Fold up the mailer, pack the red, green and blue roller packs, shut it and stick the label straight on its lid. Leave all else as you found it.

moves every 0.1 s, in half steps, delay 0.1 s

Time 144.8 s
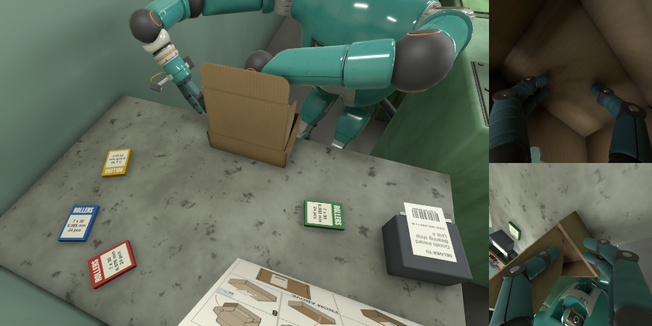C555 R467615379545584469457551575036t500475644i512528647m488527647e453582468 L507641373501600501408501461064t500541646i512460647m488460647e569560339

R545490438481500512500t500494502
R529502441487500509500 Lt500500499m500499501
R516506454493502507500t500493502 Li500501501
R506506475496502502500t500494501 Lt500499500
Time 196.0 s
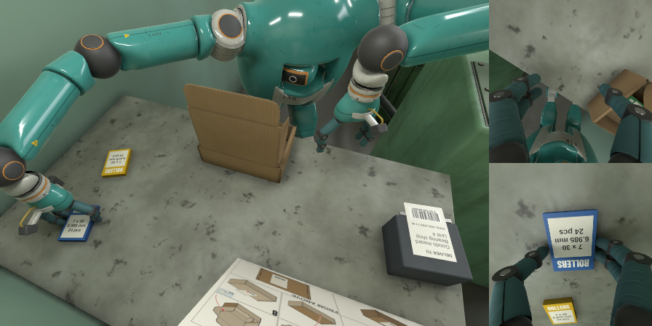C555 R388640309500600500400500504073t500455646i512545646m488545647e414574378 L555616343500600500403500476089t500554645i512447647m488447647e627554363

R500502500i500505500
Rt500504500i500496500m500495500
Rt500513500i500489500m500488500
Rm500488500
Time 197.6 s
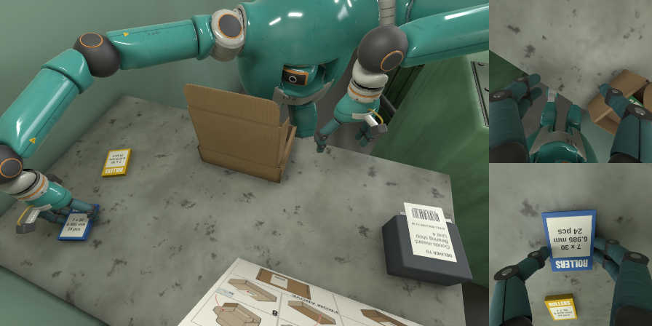C555 R388636309500600500400500504062t500461645i512540646m488540646e413573379 L555616343500600500403500476089t500554645i512447647m488447647e627554363

R516396525500510500500t500526494
R538418545500528500500
R560450567500548500500
R573476580500558500500
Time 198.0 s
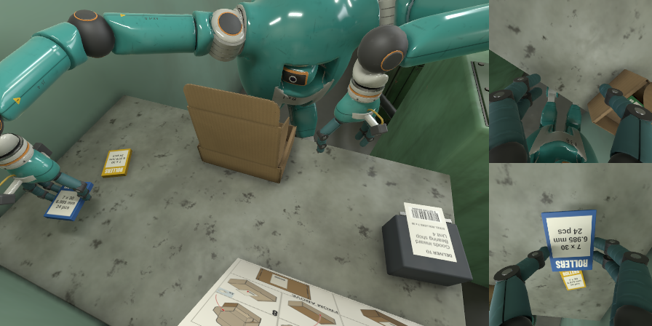C555 R394618316500600500402500519062t500461645i512540646m488540646e411565386 L555616343500600500403500476089t500554645i512447647m488447647e627554363

R579490584500562500500e490460591
R581496584500564500500
R581498582500564498500
R579498582502564498500
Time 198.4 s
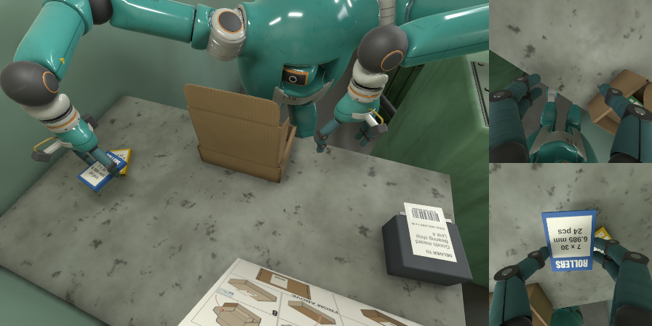C555 R411616334499600499420499561062t500461645i512540646m488540646e409556406 L555616343500600500403500476089t500554645i512447647m488447647e627554363

R577496580502562498500
R568496571500554498500
R555496556500542498500e510486545
R531498532502524498500
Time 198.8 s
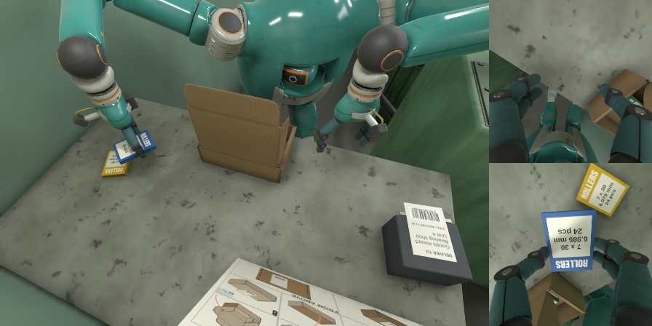C555 R427615350499600499452500588062t500461645i512540646m488540646e411549421 L555616343500600500403500476089t500554645i512447647m488447647e627554363

R511500509502510498500
R502500500
hold
hold
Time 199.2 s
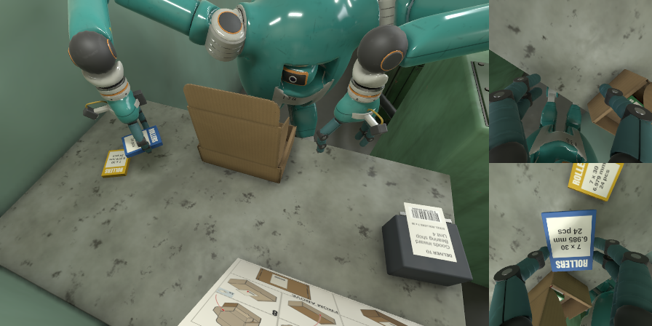C555 R429615352500600500459500591062t500461645i512540646m488540646e412549424 L555616343500600500403500476089t500554645i512447647m488447647e627554363

R500498496500498500500 L502500500 B500500499
R501498492 L504500498 B499501497
R505500490 L506500498500498500500 B498501495
R507498487500498500500 L508500497500496500500 B498502494
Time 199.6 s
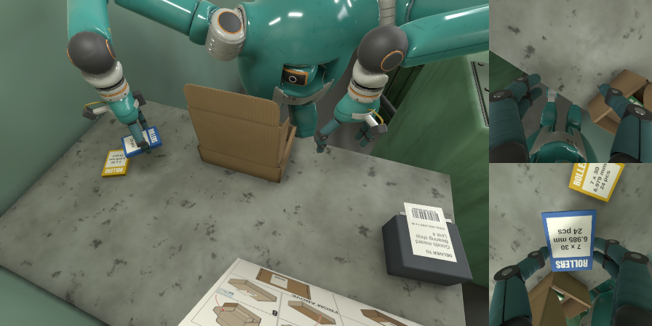C555 R429615352500600500459500591062t500461645i512540646m488540646e412549424 L555616343500600500403500476089t500554645i512447647m488447647e627554362

R508498481498496500500 L508500497500496500500 B497502492
R510498477498494502500 L512500495500496500500 B497503490
R510498475500494502500 L514500495500496500500 B496503488
R512498471500496500500 L513500493500494500500 B496504487
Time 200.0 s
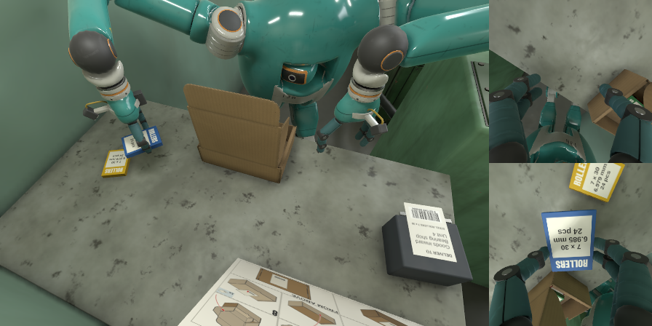C555 R429615352500600500458500591062t500461645i512540646m488540646e411550424 L555616343500600500403500476089t500554645i512447647m488447647e628554362

R515500465500494500500 L515500493500494500500 B495504485
R517500462500494500500 L517500493500494500500 B495504484
R517498460500494500500 L519500490500494500500 B494505483
R517498458498492500500 L519500490500492500500 B493505481
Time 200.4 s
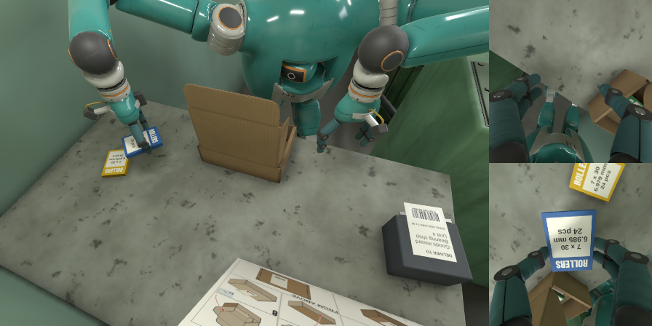C555 R429615352500600500459500591062t500461645i512540646m488540646e410553423 L555616343500600500403500476089t500554645i512447647m488447647e628554361

R520498456498492500500 L521500490500492500500 B493505480
R520498454500492500500 L523498490500492500500 B493506479
R522498448500490500500 L523500488500490500500 B493506478
R524498448500490502500 L525502488500490500500 B493506477
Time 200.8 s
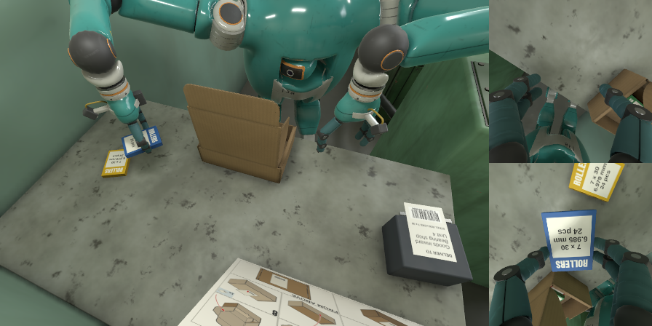C555 R429615352500600500459500591062t500461645i512540646m488540646e409557424 L555616343500600500403500476089t500554645i512447647m488447647e628555361

R522498448500490502500 L525500490500492500500 B493506477
R522500446498490500500 L523500490500492500500 B492507476
R524498446498490500500 L525500488500490500500 B492507476
R526498448500490500500 L527500488500490500500 B492507476
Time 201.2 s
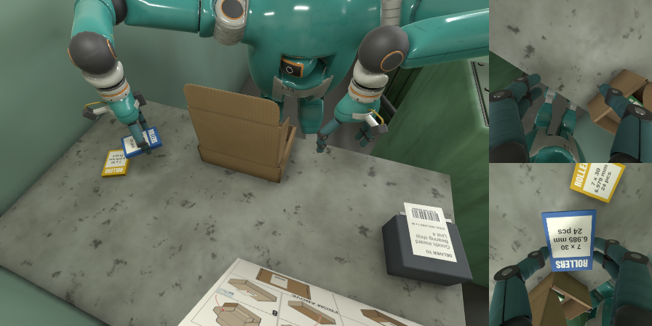C555 R429615352500600500458500591062t500461645i512540646m488540646e409564423 L555616343500600500403500476089t500554645i512447647m488447647e628555359

R524498446500490500500 L527500488500490500500 B492506476
R524500446500492500500e513518443 L525500488500490500500 B492506476
R524498446498492500500e515512445 L523498490500490500500 B492506476
R524496448498490502500 L523500490500490500500 B492507476
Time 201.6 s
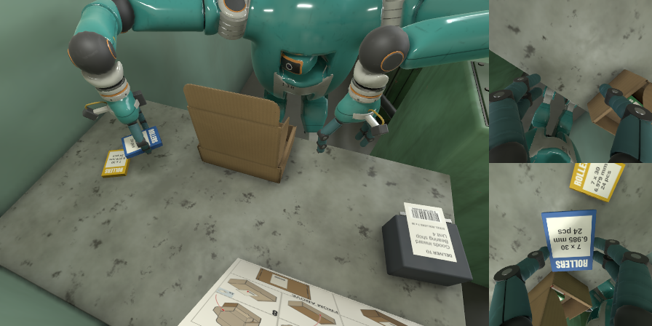C555 R429615352501600500459500591062t500461645i512540646m488540646e412569423 L555616343500600500403500475089t500554645i512447647m488447647e629556358

R522498450500490502500 L525500488498492500500 B492507477
R522500450500492500500 L523500488500492500500e519494508 B493506478
R520500452500492500500 L521500490500492500500 B493505479
R518498454498492500500 L519500490500492500500 B493505480
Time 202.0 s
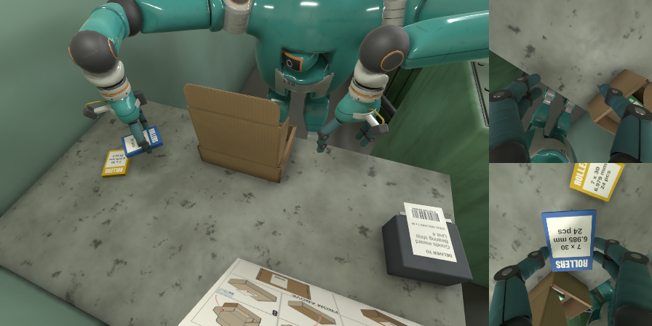C555 R429615352500600500459500591062t500461645i512540646m488540646e416572423 L555616343499600500403500476089t500554645i512447647m488447647e629555357

R518498456498492500500 L521500490500492498500 B494505481
R519498458500492502500 L521500490500492500500 B494505482
R517498460500492502500 L517500491500494500500 B494505483
R515498467500494500500 L515500493500494500500 B495504484
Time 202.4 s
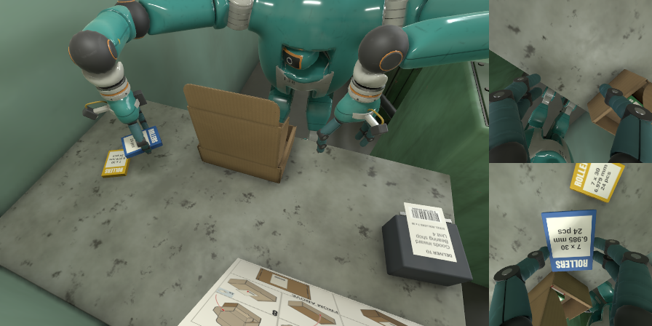C555 R429615352500600500458500591062t500461645i512540646m488540646e420574424 L555616343500600500403500476089t500554645i512447647m488447647e629555356

R514498471498496500500 L514500495500494500500 B496504486
R510500473498496500500 L512502495500496500500 B496503488
R510498475500496500500 L512500495500496500500 B496503489
R508498481500496500500 L510498495500496500500 B497503491
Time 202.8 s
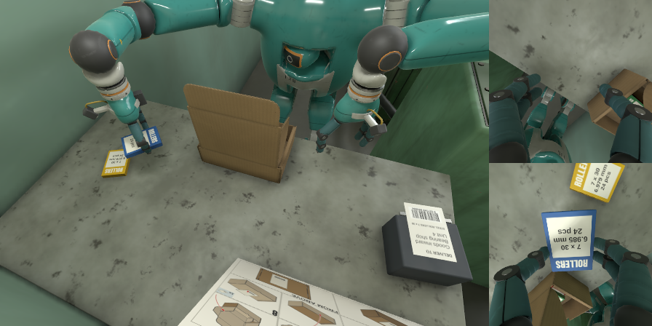C555 R429615352500600500459500591062t500461645i512540646m488540646e424575424 L555616343500600500403500476089t500554645i512447647m488447647e629556355

R507498485 L508500495 B498502493
R505498488500498500500 L506502496500498500500 B498501495
R503500492 B499501496
L500498502
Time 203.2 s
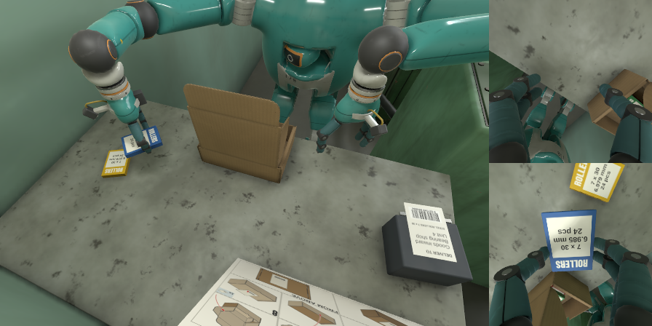C555 R429615352500600500459500591062t500461645i512540646m488540646e426575424 L555616343500600500403500476089t500554645i512447647m488447647e629556355

hold
hold
L500500500
hold
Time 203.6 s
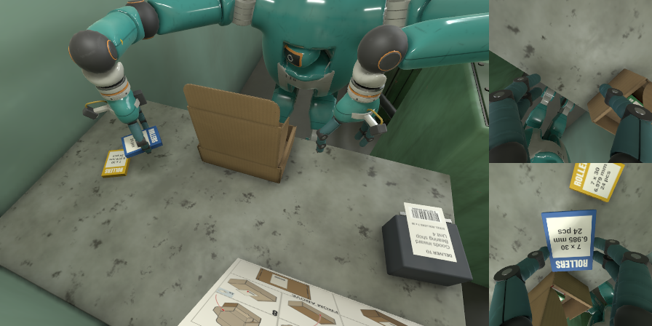C555 R429615352500600500459500591062t500461645i512540646m488540646e426575424 L555616343500600500403500476089t500554645i512447647m488447647e629556355

R500498500
hold
hold
R518498529500516500500
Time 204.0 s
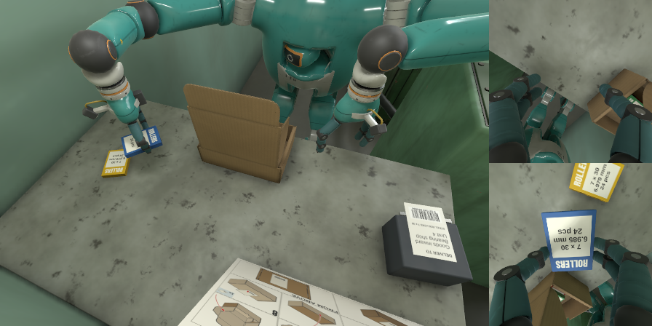C555 R429615352500600500459500591062t500461645i512540646m488540646e426575424 L555616343500600500403500476089t500554645i512447647m488447647e629556355

R539498559500534500500
R553498584500550500500
R562496597500558500500
R567498603500560500500
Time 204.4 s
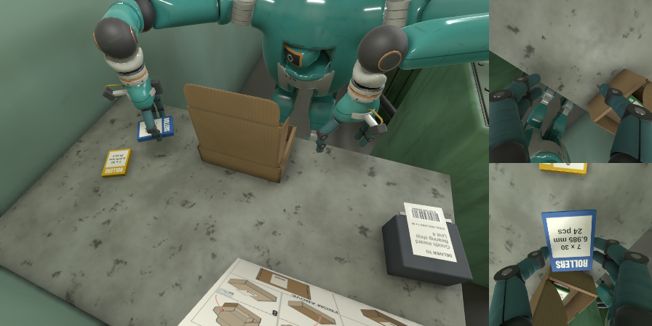C555 R438615366500600499486501599062t500461645i512540646m488540646e422574434 L555616343500600500403500476089t500554645i512447647m488447647e629556355

R571498600500560500500
R583498585502554500500
R598496564502544498500
R609498529502528498500e511492463
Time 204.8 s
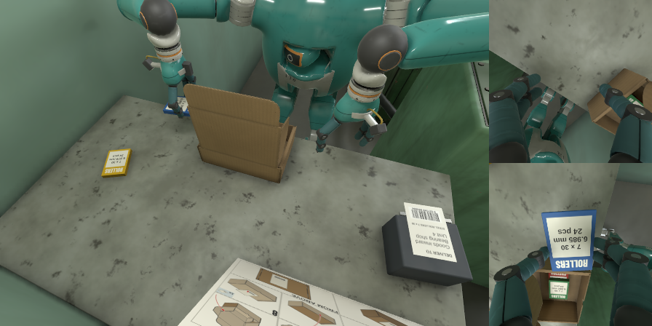C555 R455614385499600499527501596062t500461645i512540646m488540646e418571447 L555616343500600500403500476089t500554645i512447647m488447647e629556355

R616498492502512498500
R611500459502504500500
R599502436
R588502418
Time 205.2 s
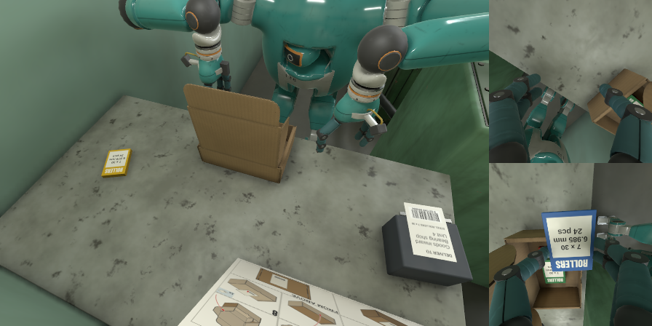C555 R478615381499600500535500594062t500461645i512540646m488540646e423572432 L555616343500600500403500476089t500554645i512447647m488447647e629556355

R575508413e563498408
R554532425e549498438
R533558443e531514461
R517568462
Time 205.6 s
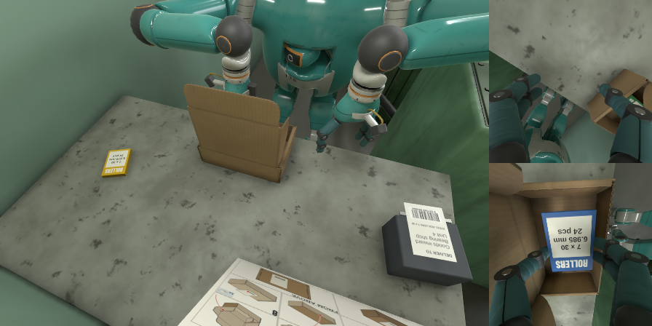C555 R493620364500600501536499593062t500461645i512540646m488540646e436573412 L555616343500600500403500476089t500554645i512447647m488447647e629556355

R506564479
R501544492
R498526498498500498500
R498510500
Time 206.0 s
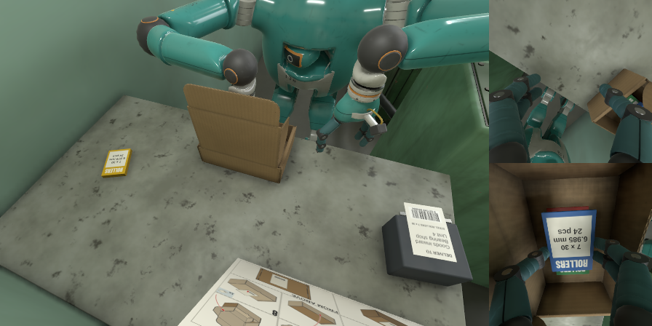C555 R494632360500600501535499593062t500461645i512540646m488540646e439579408 L555616343500600500403500476089t500554645i512447647m488447647e629556355

hold
hold
hold
Rt500513499i500488499m500489499
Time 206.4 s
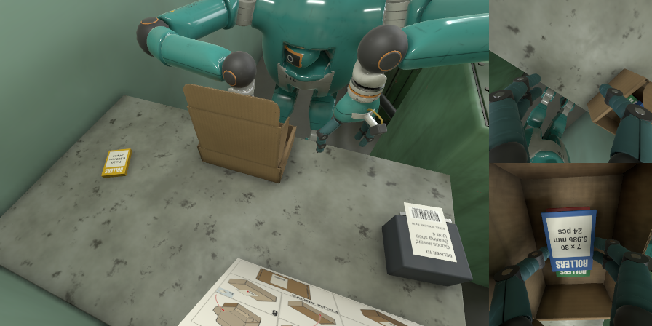C555 R494633360500600500536500593062t500461645i512540646m488540646e438580409 L555616343500600500403500476089t500554645i512447647m488447647e629556355

Rt500499500i500499500m500499500
Rt500499500i500502500m500502500
Rt500498500i500503500m500503500
Rt500498500i500504500m500504500
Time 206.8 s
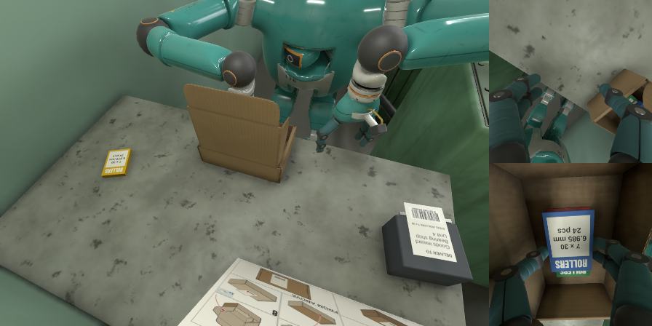C555 R494633360500600500536500593066t500458645i512541647m488541647e438580409 L555616343500600500403500476089t500554645i512447647m488447647e629556355

Rt500494500i500506500m500506500
Ri500504500m500504500
Rm500502500
hold
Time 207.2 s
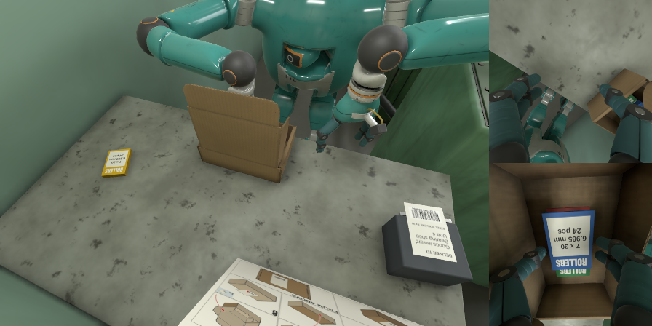C555 R494632360500600500536500593076t500453645i512546647m488546647e438580409 L555616343500600500403500476089t500554645i512447647m488447647e629556355

hold
hold
hold
R500502500
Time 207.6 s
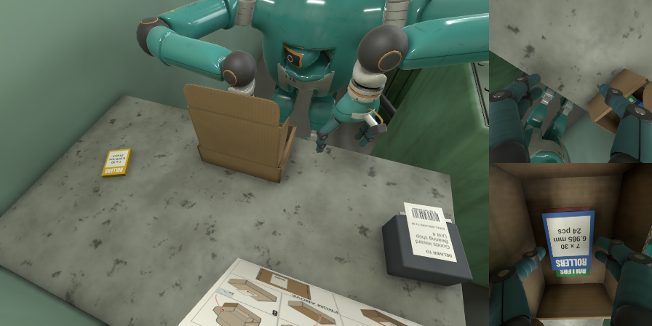C555 R494633360500600500536500593077t500452645i512546647m488546647e438580409 L555616343500600500403500476089t500554645i512447647m488447647e629556355

Re502496500 L500502500e500494500
R502502500e502492502 Le500488500
R502502500e502488502 L500502500e498484500
Re502486504 L500504500e498484500
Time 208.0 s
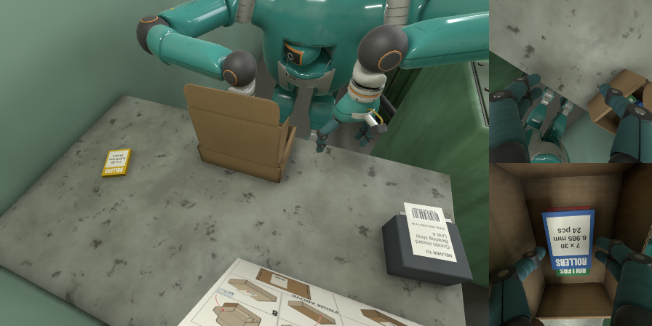C555 R494633360500600500535500593077t500452645i512546647m488546647e438579409 L555616343500600500403500476089t500554645i512447647m488447647e629555355

Re502482504 Le498480502
R500502500e504480506 Le498476502
Re507478507 Le496474502
Re509470507 Le494466504
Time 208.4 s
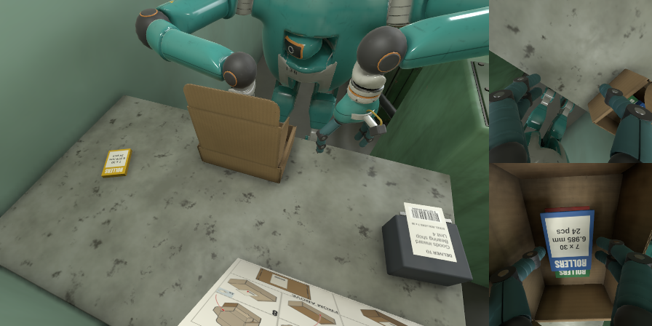C555 R494633360500600500536500593077t500452645i512546647m488546647e439575410 L555616343500600500403500476089t500554645i512447647m488447647e628551355

Re509474507 L500506500e492470505
Re511476507 Le495474506
Re513472509 Le493472509
Re515470511 L500500500e491470511
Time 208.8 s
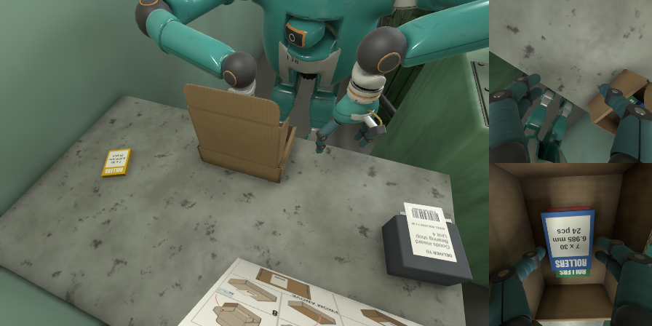C555 R494633360500600500536500593077t500452645i512546647m488546647e441569412 L555617343500600500403500476089t500554645i512447647m488447647e627544356

Re517470513 Le489468513
R502500502e521470512 L500500500e489468515
Re519476512 Le491474515
R500500500e515482511 L500498500e493482513
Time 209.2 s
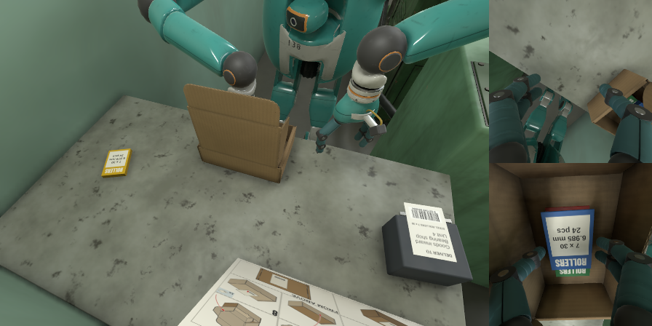C555 R494633360500600500536500593077t500452645i512546647m488546647e445563414 L555616343500600500403500476089t500554645i512447647m488447647e625537359

R500500500e511488507 Le495488510
Re506488505 L500496500
R500496500
hold
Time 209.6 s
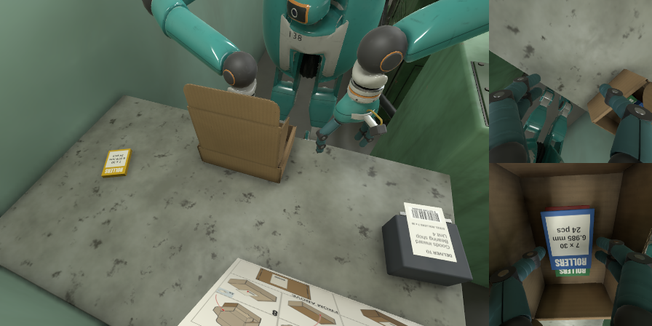C555 R494633360500600500536500593077t500452645i512546647m488546647e447559416 L555616343500600500403500476089t500554645i512447647m488447647e624534361

L500498500
R500496498
hold
R500496500 L500496500
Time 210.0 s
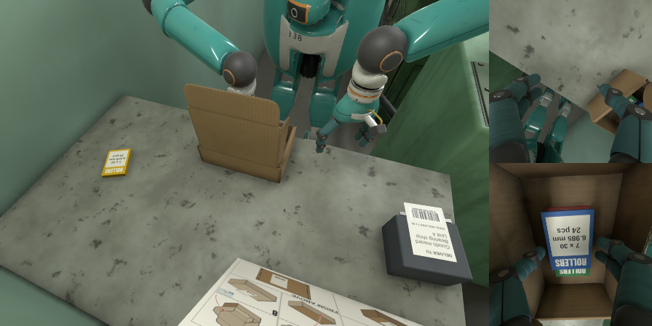C555 R494633360500600500536500593077t500452645i512546647m488546647e447559416 L555616343500600500403500476089t500554645i512447647m488447647e624534361

R499474510 L498482498500500506500
R498444524t500498500i500502500m500502500 L496462496501502512500
R488424543t500496500i500504500m500504500 L496444494501502518500
R471420563 L496434494504502520500
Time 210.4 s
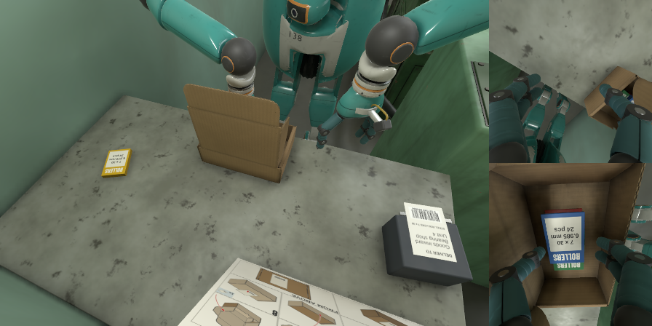C555 R494625364500600500536500593079t500451645i512547647m488547647e445556417 L554611343494600501403494477089t500554645i512447647m488447647e626533362

R448442577 L495428492504502522500
R429472584502498500500i500502500m500502500 L493428493504502524500
R410494578502486500500t500497500i500503500m500503500 L493428493504502524500
R401500562502470500500 L493428493504502524500
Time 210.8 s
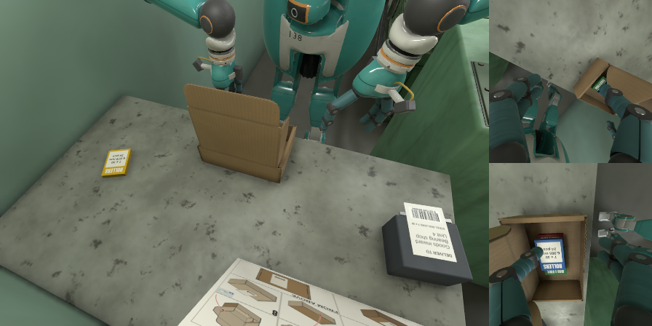C555 R481615380500600499534501594085t500449645i512551647m488550647e433548432 L553596341477597504405479478089t500554645i512447647m488447647e634530365

R407502542502454502500 L493428493504502522500e525484514
R424504526500442504500i500502500m500502500 L493430493504504522500t500498500i500502500m500502500e523486514
R447506516497440506500t500496500i500505500m500505500 L485432489504504524500t500496500e513490509
R467506511497444506500t500499500i500502500m500502500 L475434488504502524500t500498500i500501500m500501500
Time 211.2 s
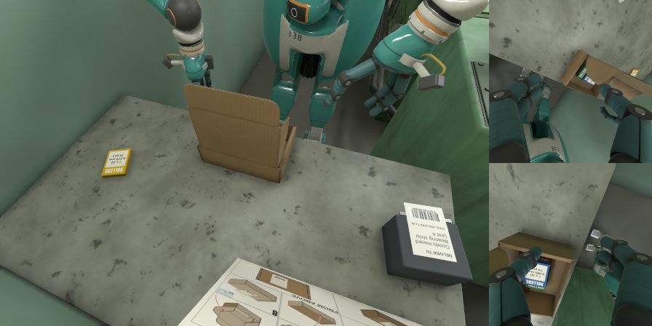C555 R463616389498600499498501600090t500446645i512553647m488553647e424545449 L550580340461592507409463479088t500553645i512448647m488448647e640527368

R481508508497450508500t500494500i500506500m500506500 L457444490502502522500t500496500i500503500m500503500
R488506503495454508500t500498500i500501500m500501500 L441452489502502520500t500501500i500501500m500501500
R488504501495458508500t500493500i500506500m500506500 L429466486501502518500t500497500i500503500m500503500
R486504501495458508500t500498500i500501500m500501500 L422476484501500514500t500501500i500499500m500499500
